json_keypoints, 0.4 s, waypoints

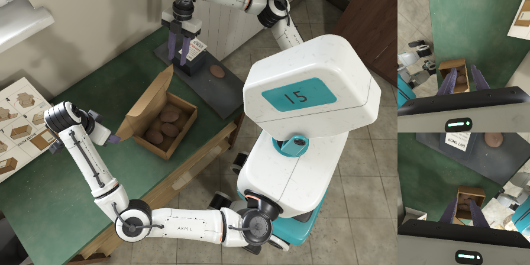R 545 -155 246, -1 32 -95, -100 -1 1, 40. L 566 220 244, 2 -24 -97, 100 -2 3, 45. Base. Camera 150 358 1052, 20 -34 -92, -86 -51 1
{"right": {"points": [546.1, -193.6, 359.3, 575.1, -155.0, 245.4, 514.8, -155.6, 245.8]}, "left": {"points": [562.6, 248.8, 360.0, 598.0, 219.1, 244.6, 533.2, 220.1, 242.7]}, "base": [0.0, 0.0, 0.000]}

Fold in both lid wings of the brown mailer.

{"right": {"points": [570.3, -180.0, 350.3, 603.0, -154.8, 233.0, 537.8, -154.8, 232.9]}, "left": {"points": [568.7, 232.2, 350.5, 601.5, 207.2, 233.2, 536.7, 207.1, 233.0]}}
